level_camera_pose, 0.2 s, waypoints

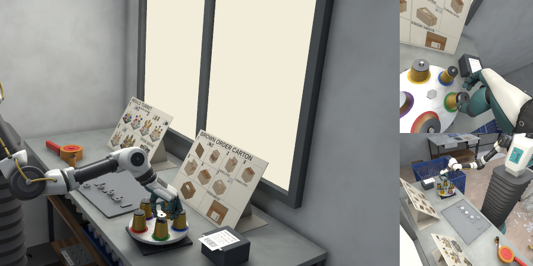R -69 695 1237, -1 100 1, 100 1 1, 37, tips 17 19 125, 24 71 125, 7 71 125, -10 40 66, -21 39 60. Base. Camera 827, 2 31 95, 100 -7 0
R483674559499600501600501501037t500500500i500500500m500500500r500500500l500500500 B500500500

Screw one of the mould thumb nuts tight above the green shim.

R486674562499600501600501500027t501509499i500499500
